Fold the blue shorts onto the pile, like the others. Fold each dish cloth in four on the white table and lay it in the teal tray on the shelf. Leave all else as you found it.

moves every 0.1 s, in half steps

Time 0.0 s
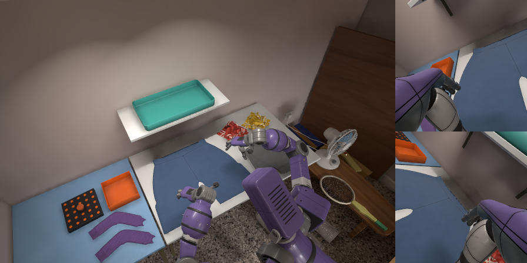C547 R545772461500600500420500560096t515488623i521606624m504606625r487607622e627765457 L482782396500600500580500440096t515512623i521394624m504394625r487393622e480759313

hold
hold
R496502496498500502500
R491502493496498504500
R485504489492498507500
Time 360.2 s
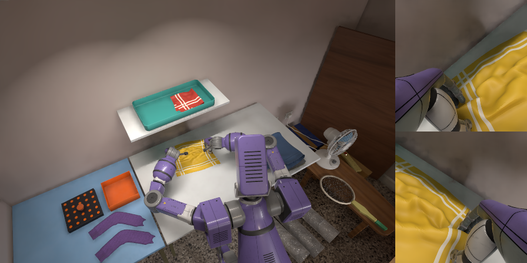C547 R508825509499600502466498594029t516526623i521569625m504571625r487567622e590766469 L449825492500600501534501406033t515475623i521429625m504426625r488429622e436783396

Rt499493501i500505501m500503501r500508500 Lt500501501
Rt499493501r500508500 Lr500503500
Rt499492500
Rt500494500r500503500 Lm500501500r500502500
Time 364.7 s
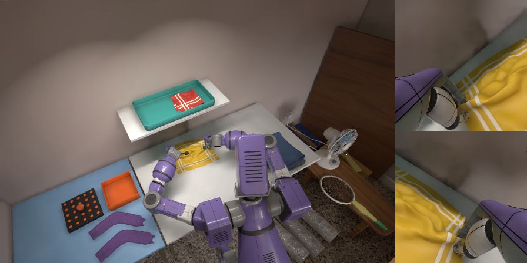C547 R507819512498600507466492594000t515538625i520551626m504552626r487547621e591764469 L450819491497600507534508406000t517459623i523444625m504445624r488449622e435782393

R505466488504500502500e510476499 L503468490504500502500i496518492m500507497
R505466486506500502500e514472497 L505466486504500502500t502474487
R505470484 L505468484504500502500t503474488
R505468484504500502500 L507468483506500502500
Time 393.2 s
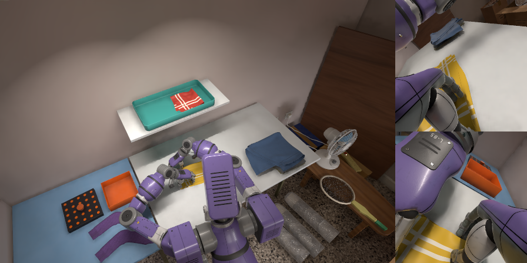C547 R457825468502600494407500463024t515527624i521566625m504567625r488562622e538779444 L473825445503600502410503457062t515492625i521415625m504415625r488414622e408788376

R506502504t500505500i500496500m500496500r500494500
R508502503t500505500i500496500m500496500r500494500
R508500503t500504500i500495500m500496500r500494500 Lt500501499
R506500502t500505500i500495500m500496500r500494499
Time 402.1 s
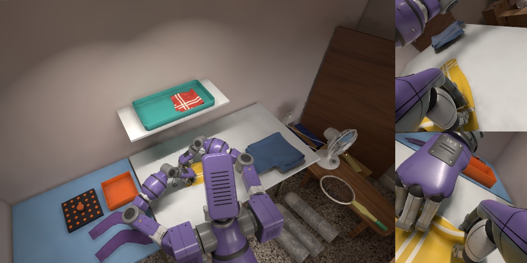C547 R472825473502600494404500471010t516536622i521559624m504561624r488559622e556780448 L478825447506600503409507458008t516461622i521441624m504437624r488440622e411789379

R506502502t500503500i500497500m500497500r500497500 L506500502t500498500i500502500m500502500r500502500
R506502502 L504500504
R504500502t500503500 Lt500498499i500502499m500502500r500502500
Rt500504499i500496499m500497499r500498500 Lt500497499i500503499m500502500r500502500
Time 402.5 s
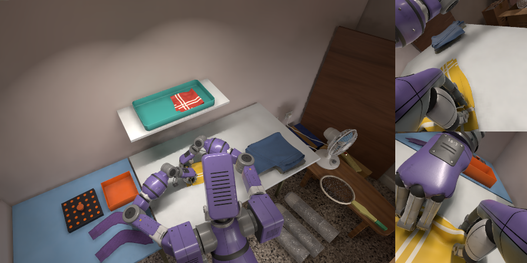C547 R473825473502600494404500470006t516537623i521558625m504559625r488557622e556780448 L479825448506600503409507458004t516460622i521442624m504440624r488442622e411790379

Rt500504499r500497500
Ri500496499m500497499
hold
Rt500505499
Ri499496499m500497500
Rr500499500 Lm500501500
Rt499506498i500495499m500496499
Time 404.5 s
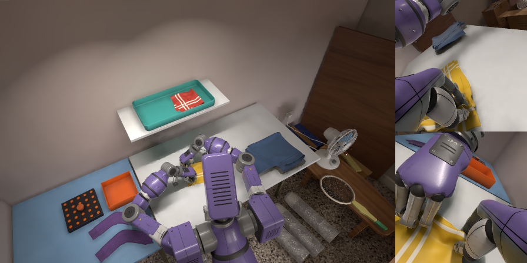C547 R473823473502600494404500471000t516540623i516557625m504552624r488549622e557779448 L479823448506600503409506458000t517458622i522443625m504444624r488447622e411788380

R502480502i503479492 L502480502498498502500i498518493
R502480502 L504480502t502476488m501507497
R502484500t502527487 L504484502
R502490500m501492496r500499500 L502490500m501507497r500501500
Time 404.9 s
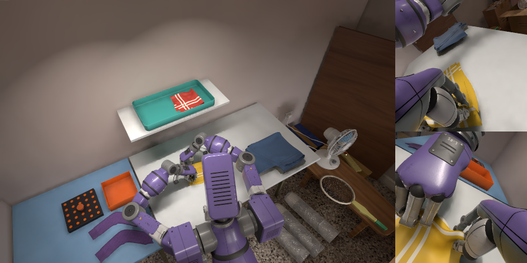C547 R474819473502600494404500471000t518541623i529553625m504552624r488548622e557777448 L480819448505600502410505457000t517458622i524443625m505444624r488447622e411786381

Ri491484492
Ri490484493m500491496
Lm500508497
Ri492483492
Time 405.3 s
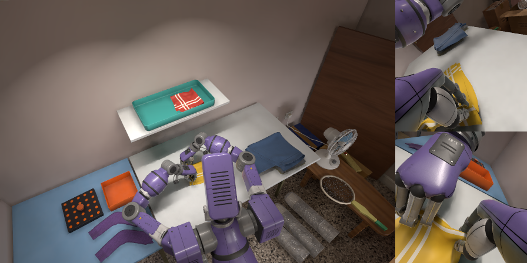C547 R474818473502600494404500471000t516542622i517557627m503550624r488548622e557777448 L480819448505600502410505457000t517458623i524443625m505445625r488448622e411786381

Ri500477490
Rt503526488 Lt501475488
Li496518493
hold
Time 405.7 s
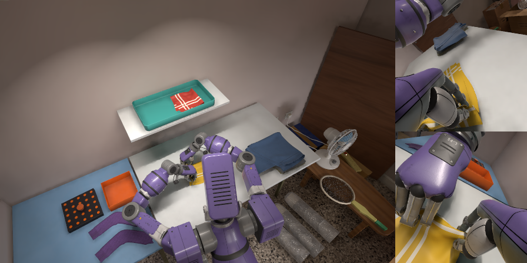C547 R474818473502600494404500471000t519543623i523557627m503549624r488548622e557777448 L480819448505600502410505457000t517458623i522443625m505445625r488449622e411786381

Lr500501500
Ri496476490m501494497 Lt502474487i498519492m500508496
Rt500526487
R504492502502500502500 L506490502500500502500
R510480503504500504500m502493497 L512476505500500506500
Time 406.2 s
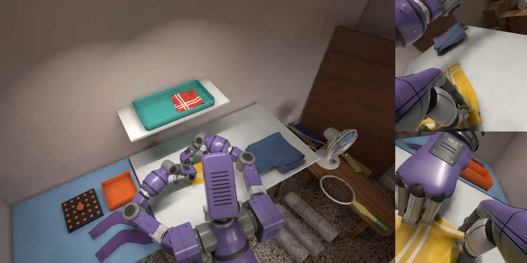C547 R474818473501600495404500470000t518543623i521558627m503548624r488548622e558777448 L480818448504600502410505457000t516458623i520443626m504446625r488449622e412785382

R518472505506500506500i498475489 L521468507503500508500
R521472507509502507500 L523470508502500506500
R521478509507500508500 L525476508500500506500
R523482508506500506500 L525478512501500508500
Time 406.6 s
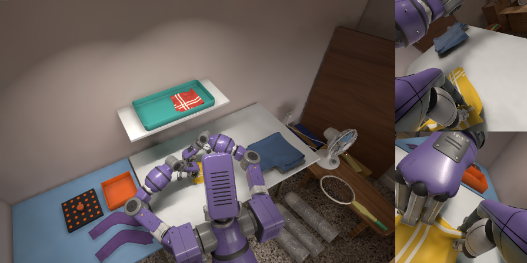C547 R477813474497600500404497471000t519543623i523557627m505549624r488548622e564776449 L484813450500600503409502458000t516458623i520443626m504446625r488449622e415781387

R523486508504500504500 L529482512501500508500
R525486510502498504500 L531484512500500506500
R527488510502498504500e524492500 L533486514500500506500
R527490510502498504500 L535488514501500508500
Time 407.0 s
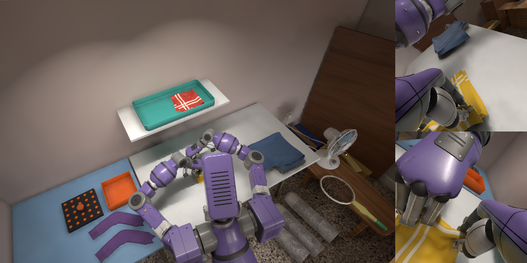C547 R482810477494600502405495470000t519543623i523557627m505549625r488548622e569775449 L490809453495600503410496458000t516458623i520443626m504446625r488449622e420778393

R529492510502498504500 L535490514499500508500e530476530
R529496512502498504500 L533494514498500506500
R527500512 L535498515498500506500
R527504512498500502500 L535504515496500506500
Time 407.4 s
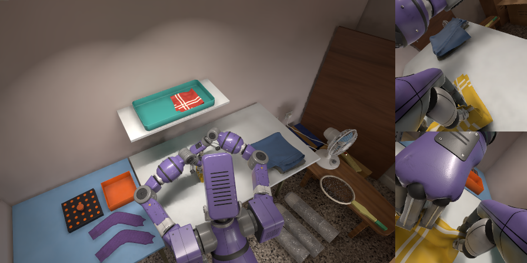C547 R488809479491600504405493469000t519543623i523557627m505549625r488548622e574775448 L498807455489599502410491458000t516458623i520443626m504446625r488449622e426774399

R527508510496500502500 L533508514494498506500
R527512512496500502500 L533514514494498504500
R527514512496500500500 L533516514494500504500
R525516512496500500500 L531518514494500506500
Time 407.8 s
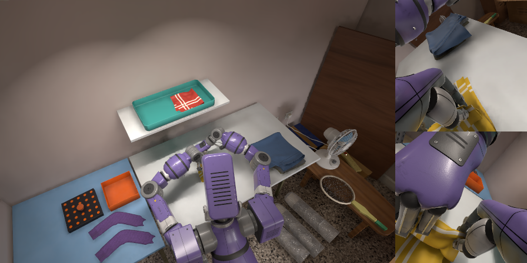C547 R493811481490599502405491469000t519543623i523557627m505549625r488548622e578777448 L504809458486599498411486457000t516458623i520443626m504446625r488449622e434774404

R523516510496500502500 L529518512496500506500
R523518508496500502500 L525520510496500504500
R521520509496500502500 L525524510494500504500
R519524509496500502500 L523526510494500504500
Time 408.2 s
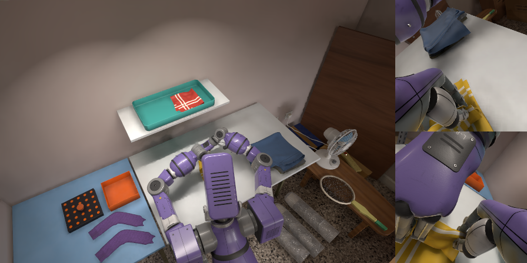C547 R498814483488599499406489469000t519543623i523557627m505549625r488548622e580780447 L509813460482598494411481458000t516458623i520443626m504446625r488449622e441774408

R517528507496500502500 L523530508494500504500
R517528507496500502500 L521532509494500504500
R510520505e504504500 L514524505496500504500
Le508494503
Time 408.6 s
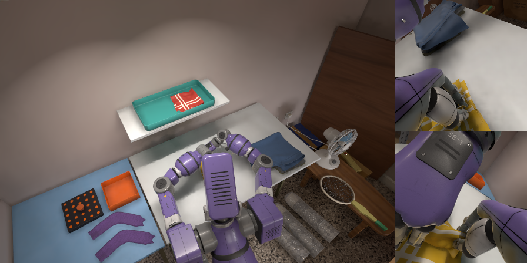C547 R502820485487599496406486469000t519543623i523557627m505549625r488547622e581782446 L514820462478597490412476459000t516458623i520443626m504446625r488449622e448776411

R500500500 L500500500
hold
hold
hold
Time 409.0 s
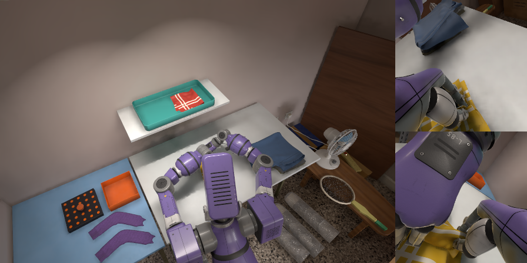C547 R502820485487599496406486469000t519543623i523557627m505549625r488547622e582782446 L514820462478597490412476459000t516458623i520443626m504446625r488449622e447775411

R502500500500500498500t500525487i496477490m500494496 L502500502502500498500t503475488i500518492m500506497
R506500502t498510494i498490495m499505499r499510501 L506500502502500496500t501489495i501506497m500497499r499491501
R506500504500500496500t496487501i499513500m499519501r499524502 L508502503502500494500t500512501i501489500m500486501r499479501
R508500503502500496500t495473501i497521499m499524501r500525500 L508502503503500492500t499525502i500481500m501481501r500474501
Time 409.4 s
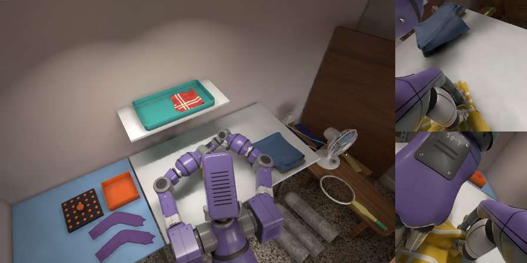C547 R503820485488599496406488469000t518542622i523559627m504554624r487557623e582782446 L515820462481598491411479459002t516458622i521442625m504441624r487441623e447776411

R506498502502500496500t496470502i498521498m500521501r500522499 L506502504503500492500t499529502i500478500m500483501r501483499
R506500502t499480501i498513498m500515500 L506500502504500494500t499520501i500486500m500487500r501491498
R506500504502500496500t500493500i499504499m500507500 L508500501504500494500t500507500m500494500r500496499
R508500503 L506502504504500494500
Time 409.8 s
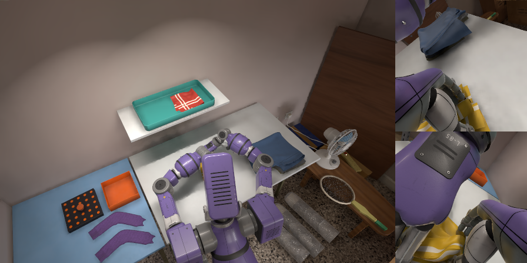C547 R504820486491600497405490469049t515514624i521579625m504578625r487578622e582781446 L517820463486599494410484458049t515486625i521421625m504422625r488423621e446778410

R506498502502500496500t500501500 L506502504504500494500
R506500502i500499500 L508500503504500494500i500501500
R506500502500500496500 L508500501502500494500
R508500503500500496500 L508502501502500494500
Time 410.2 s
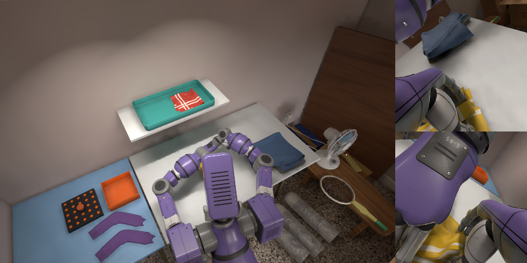C547 R506820486494600498405493469048t515515624i521578625m504578625r487579622e582780446 L519821464491599496410490458048t515485625i521422625m504422625r487421622e446779410

R506498504502500496500 L506502502504500494500
R506500502 L506502504504500494500
R506500502502500498500 L508502503503500492500
R506500504502500496500 L508502503
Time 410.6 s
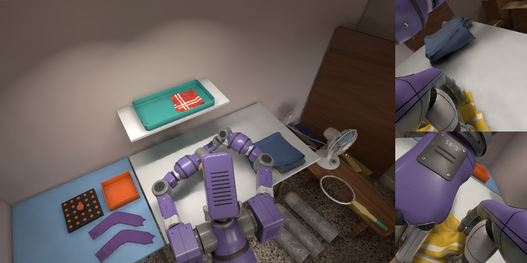C547 R507820487496600499405496469048t515515624i521578625m504578625r487579622e582780446 L521821465496600498409495458048t515485625i521422625m504422625r487421622e445781409

L504500502502500496500
hold
hold
hold
R506504502 L506504502502500496500
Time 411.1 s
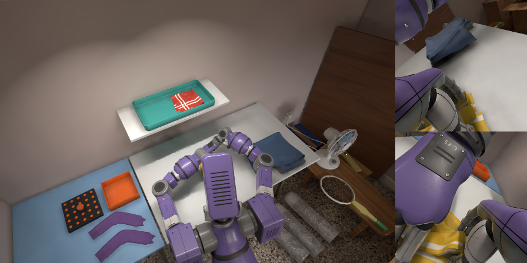C547 R508820487497600499405497469048t515515624i521578625m504578625r487579622e582779447 L521821465497600499409497458048t515485625i521422625m504422625r487421622e445782409

R514506503 L514508505504500494500
R518504505 L519508507
R519500507 L521504507
R517498507 L521502507
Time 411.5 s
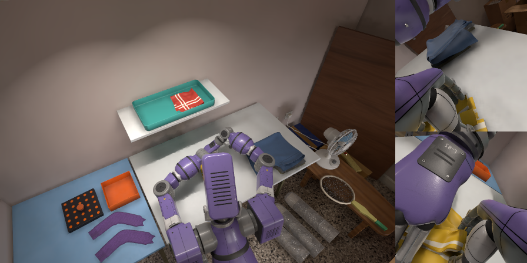C547 R511820488497600499405497469048t515515624i521578625m504578625r487579622e584780446 L524822466500600500409500458048t515485625i521422625m504422625r487421622e447784410

R517498507 L521500507
R519496507 L521500509
R519494507 L521498509
R519492507500500498500 L521496507
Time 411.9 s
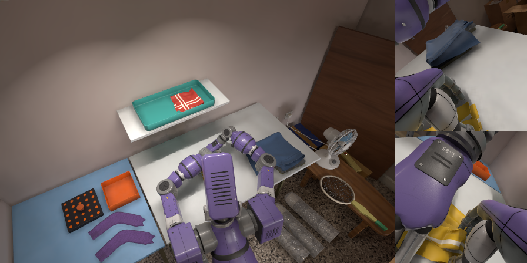C547 R515820489497600499405497469048t515515624i521578625m504578625r487579622e585779446 L529822468500600500409500458048t515485625i521422625m504422625r487421622e451783411

R519490507 L521494507
R517488507 L517492507
R514486505500500498500 L512490505
R510486505 L510488503
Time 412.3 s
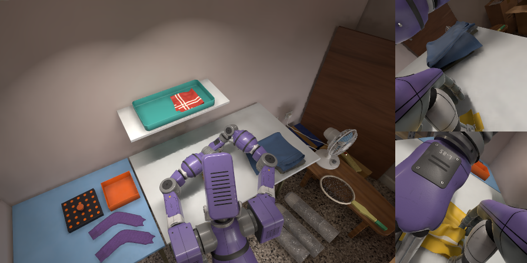C547 R518817491498600499405498469048t515515624i521578625m504578625r487579622e586778446 L532821469500600500409500458048t515485625i521422625m504422625r487421622e455782412

R508486503502500498500 L510486503
R508486503 L508482503
R508484503 L506478502e504482504
R506482502500500498500e500484502 L504474502e504480504
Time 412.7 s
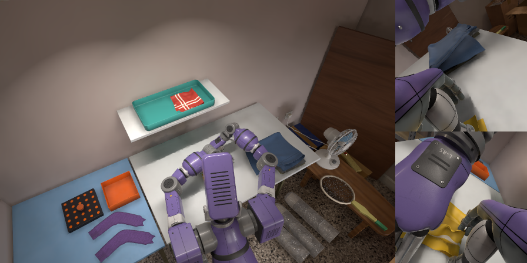C547 R520815491499600500405499469048t515515624i521578625m504578625r487579622e587777446 L534818469500600500409500458048t515485625i521422625m504422625r487421622e457780413

R504482500 L504474502e504484502
L502484500e504492502
Le500496500
R500500502
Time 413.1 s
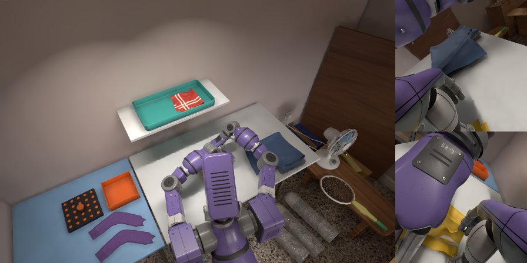C547 R521812492500600500405500469048t515515624i521578625m504578625r487579622e587775446 L535814470500600500409500458048t515485625i521422625m504422625r487421622e457778413

hold
hold
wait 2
R510502503 L496490496
R521504507 L489480491
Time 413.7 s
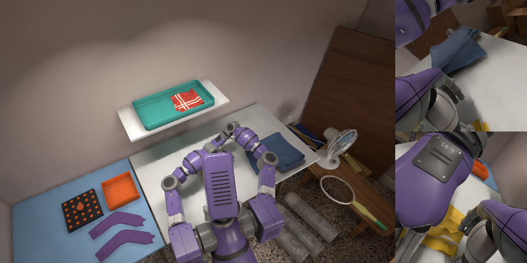C547 R521812492500600500405500469048t515515624i521578625m504578625r487579622e587775446 L534813469500600500409500458048t515485625i521422625m504422625r487421622e457777413

R525506508 L485480489
R521508509 L483486487
R519510507 L479492489
R516510505 L479494487
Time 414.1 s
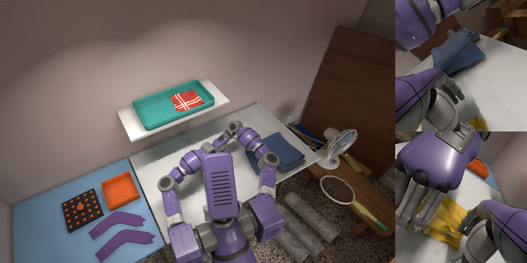C547 R525813493500600500405500469048t515515624i521578625m504578625r487579622e588775445 L531810467500600500409500458048t515485625i521422625m504422625r487421622e453776412

R516510505 L477496488
R514512505 L477498488
R512514505 L475500488
R512514505 L475500488
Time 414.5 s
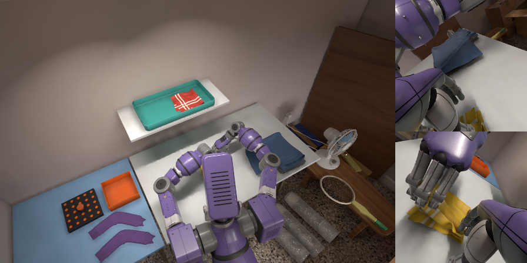C547 R529816494500600500405500469048t515515624i521578625m504578625r487579622e590776445 L526809465500600500409500458048t515485625i521422625m504422625r487421622e447777410

R510514503 L475502490
R510516503 L475504492
R510518503 L475508492e475500490
R510516503 L477508494
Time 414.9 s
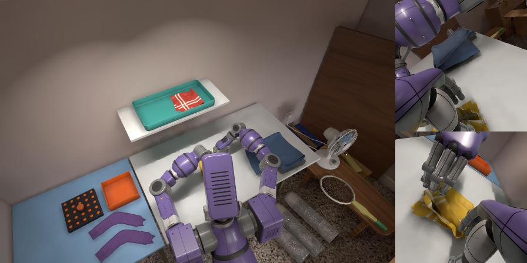C547 R531819495500600500405500469048t515515624i521578625m504578625r487579622e590778444 L521810462500600500409500458048t515485625i521422625m504422625r487421622e442778408

R506510504 L486504495
hold
L500500500
hold
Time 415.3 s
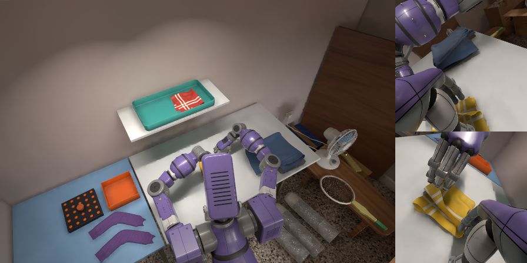C547 R532820496500600500405500469048t515515624i521578625m504578625r487579622e590779444 L519810462500600500409500458048t515485625i521422625m504422625r487421622e440778408

hold
hold
hold
R504500500 L498500498
R521496507 L485496487
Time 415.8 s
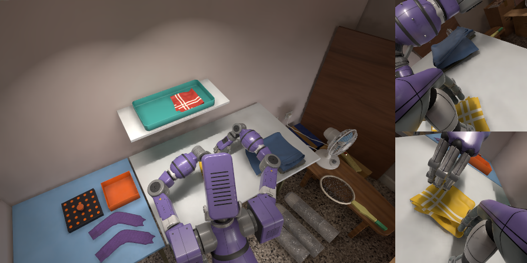C547 R532820496500600500405500469048t515515624i521578625m504578625r487579622e590779444 L519811462500600500409500458048t515485625i521422625m504422625r487421622e440778407

R537490511 L472490474
R531482510 L465488466500496500500
R514476501 L467490464500492500500
R500468496e504480500 L465494464498490500500
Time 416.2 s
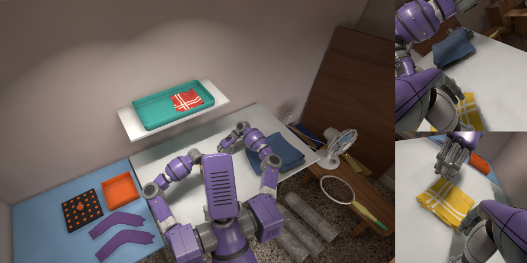C547 R537818497500600500405500469048t515515624i521578625m504578625r487579622e592777444 L513809456500600501410500456048t515485625i521422625m504422625r487421622e433778403

R498462494 L465494464498488500500
R495460492 L465494466500488500500
R493464490 L470494468500488500500
R487470489 L470494468498488500500
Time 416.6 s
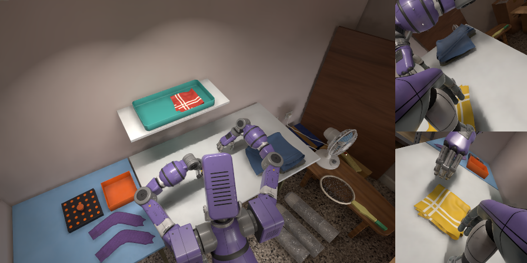C547 R537809496500600500405500469048t515515624i521578625m504578625r487579622e593773444 L506807448500600501415500448048t515485625i521422625m504422625r487421622e424777397

R481476485 L470494470498488500500e470490472
R472480478 L470494472500488500500e466490468
R464480473 L472494472500488500500
R456486469 L472496474500488500500
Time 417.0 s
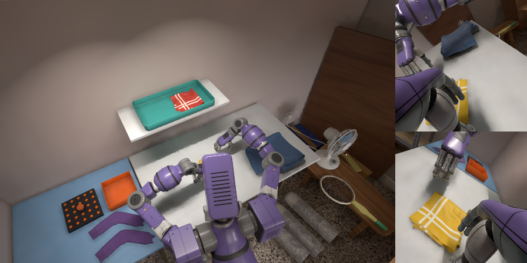C547 R531805491500600500405500469048t515515624i521578625m504578625r487579622e593772444 L499806442500600500420500440048t515485625i521422625m504422625r487421622e418776391

R456486469 L476496478500488500500
R468494478 L485498485
hold
hold
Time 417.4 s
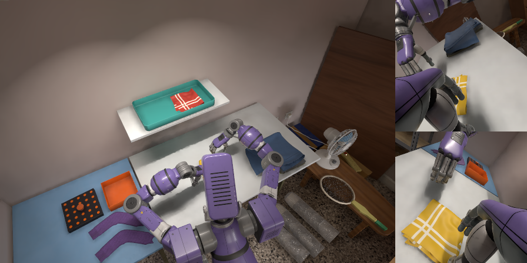C547 R525803487500600500405500469048t515515624i521578625m504578625r487579622e592772444 L496805439500600501423500436048t515485625i521422625m504422625r487421622e414776387

hold
R479502485 L477500492500498500500
R458502473500502498500e498496498 L457500481
R449506466 L448498478500498500500
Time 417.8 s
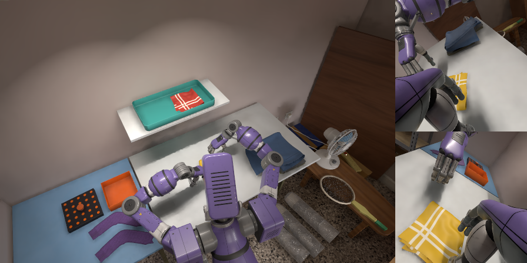C547 R522803485500600500405500470048t515515624i521578625m504578625r487579622e592772444 L493805438500600500424500435048t515485625i521422625m504422625r487421622e412776383

R452508467 L452498479500498500500
R454516467500502500500 L455498481
R454514469 L455500481498498500500
R456516471500504500500 L459500481498498500500
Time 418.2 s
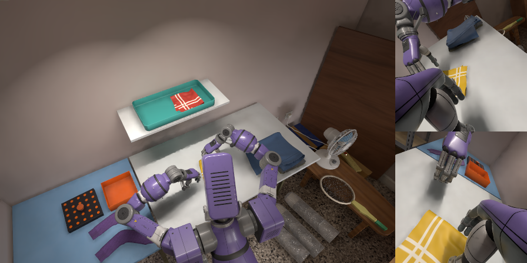C547 R511806478501600500404501471048t515515624i521578625m504578625r487579622e589773445 L482805433500600500425500434048t515485625i521422625m504422625r487421622e406776374

R456518473 L463500485500496500500
R456524473502502498500e482502505 L465500485500496500500
R456526473502500496500e478500506 L467500486500496500500
R458530475502500496500e478502506 L469500486500496500500
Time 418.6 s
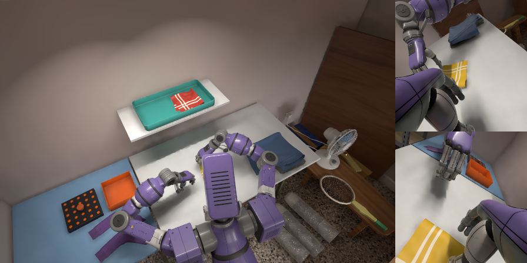C547 R502810472503600501404503472048t515515624i521578625m504578625r487579622e586774446 L475805429500600501426501432048t515485625i521422625m504422625r487421622e402777366

R464540479e480514505 L473500488498496500500
R477546486500500498500 L479500491
R489550493 L486500495500498502500
R498532500 L492500497
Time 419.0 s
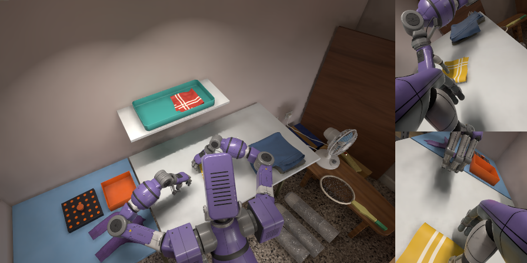C547 R496819469505600501404505473048t515515624i521578625m504578625r487579622e582777447 L470805427500600500428500431048t515485625i521422625m504422625r487421622e400777362

hold
hold
hold
R500504500
R500508500
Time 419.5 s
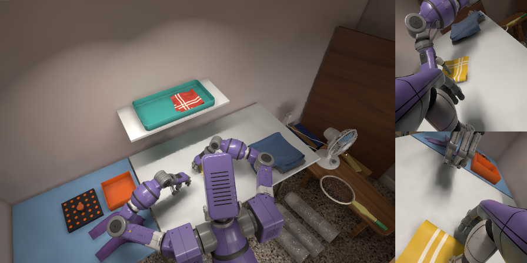C547 R496821469505600501404505473048t515515624i521578625m504578625r487579622e583778447 L469805427500600500428500431048t515485625i521422625m504422625r487421622e400777361

R500512500
R500512500500500502500
R500510500
R500510500
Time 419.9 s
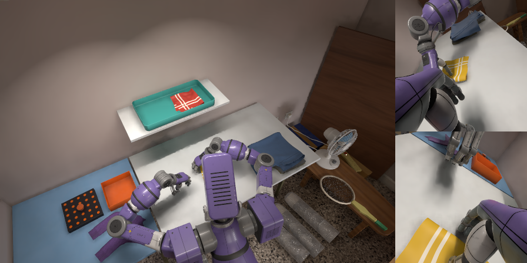C547 R496824469504600501404504473048t515515624i521578625m504578625r487579622e583780446 L469805427500600500428500431048t515485625i521422625m504422625r487421622e400777361

hold
hold
hold
R504500500t500503500i500498500m500497500r500497500
R506500502t500505500i500495500m500495500r500495500
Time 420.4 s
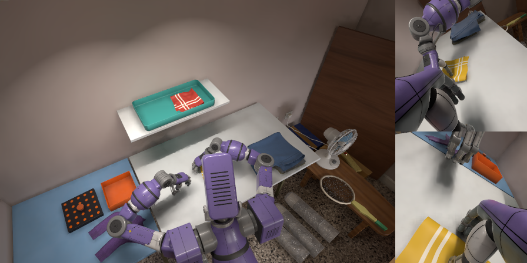C547 R497824469504600501404504473047t515516624i521578625m504578625r487578622e583780446 L469805427500600500428500431048t515485625i521422625m504422625r487421622e400777361

R508500503500500502500r500495500
R506500504t500504500i500496500m500495500r500494500
R506500502t500504500i500496500m500495500r500494500
R506500500t500504500i500496500m500495500r500494500
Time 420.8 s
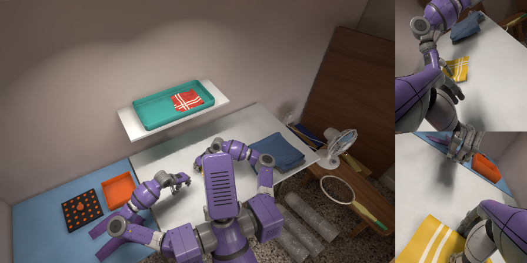C547 R498824470503600501404503473036t515521624i521572625m504571625r487571622e584780446 L470805427500600500428500431048t515485625i521422625m504422625r487421622e400777361

R508500501t500504500i500496500m500495500r500494500
R508500501t500504500i500496500m500495500r500494500
R506500502t500504500i500496500m500495500r500494500
R506500502t500504500i500496500m500495500r500494500
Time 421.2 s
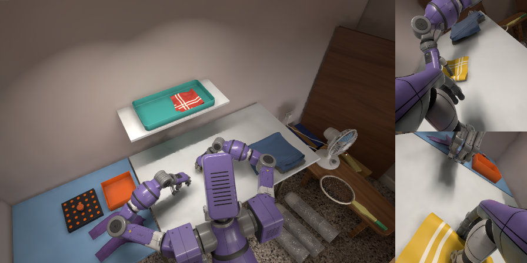C547 R499824470503600501404503473025t515526624i521567625m504565625r487564622e586781446 L470805427500600500428500431048t515485625i521422625m504422625r487421622e400777361

R508500503498500502500t500504500i500496500m500495500r500494500
R508500503t500505500i500496500m500495500r500494500
R506500502t500505500i500496500m500495500r500494500
R506500502t500505500i500496500m500495500r500494500
